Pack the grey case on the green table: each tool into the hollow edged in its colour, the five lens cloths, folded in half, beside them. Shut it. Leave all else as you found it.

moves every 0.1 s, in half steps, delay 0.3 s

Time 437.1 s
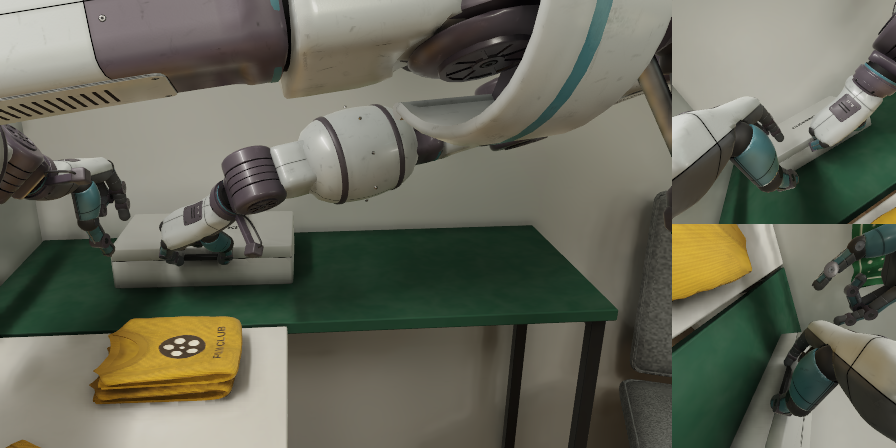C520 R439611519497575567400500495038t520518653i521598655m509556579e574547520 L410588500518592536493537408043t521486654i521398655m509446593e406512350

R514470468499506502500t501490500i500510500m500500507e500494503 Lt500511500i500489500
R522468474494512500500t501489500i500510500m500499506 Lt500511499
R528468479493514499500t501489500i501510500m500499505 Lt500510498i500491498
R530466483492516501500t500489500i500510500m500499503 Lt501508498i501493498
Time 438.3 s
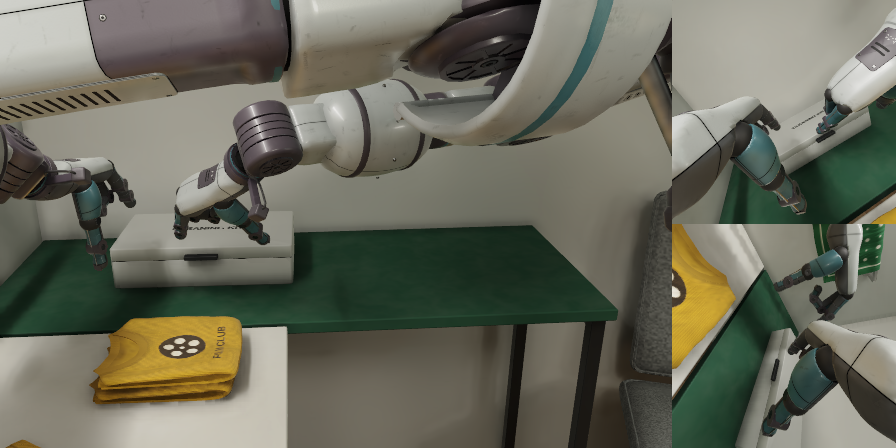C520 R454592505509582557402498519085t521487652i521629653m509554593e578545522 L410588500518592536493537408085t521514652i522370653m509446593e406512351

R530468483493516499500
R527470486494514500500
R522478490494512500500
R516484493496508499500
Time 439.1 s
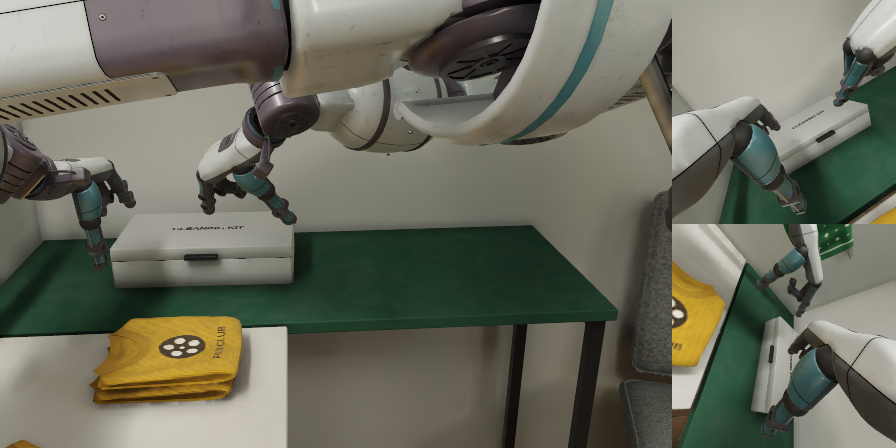C520 R465582500517587547406500535085t521486652i521629653m509554593e580546523 L410588500518592536493537408085t521514652i522372653m509446593e406512351

hold
hold
hold
hold
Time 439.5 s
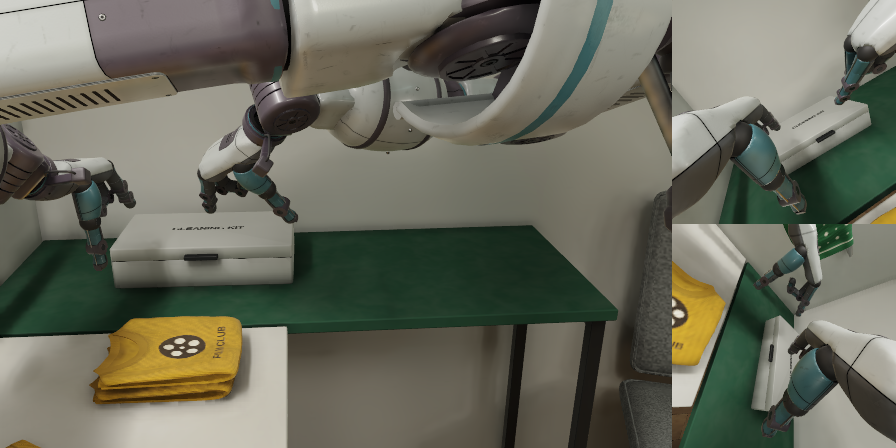C520 R465582500518587547406500535085t521486652i521629653m509554593e579545523 L410588500518592536493537408085t521514652i522372653m509446593e406512351

hold
hold
hold
hold
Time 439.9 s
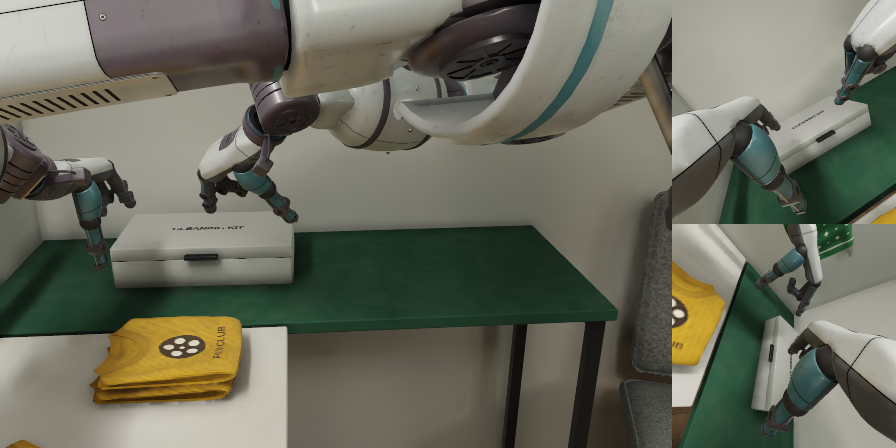C520 R465582500518587547406500535085t521486652i521629653m509554593e579545523 L410588500518592536493537408085t521514652i522372653m509446593e406512351

hold
hold
hold
hold
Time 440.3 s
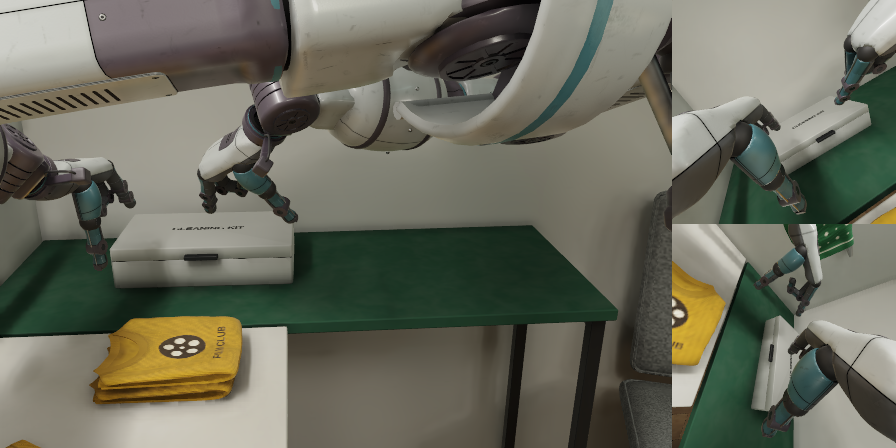C520 R465582500518587547406500535085t521486652i521629653m509554593e579545523 L410588500518592536493537408085t521514652i522372653m509446593e406512351

done
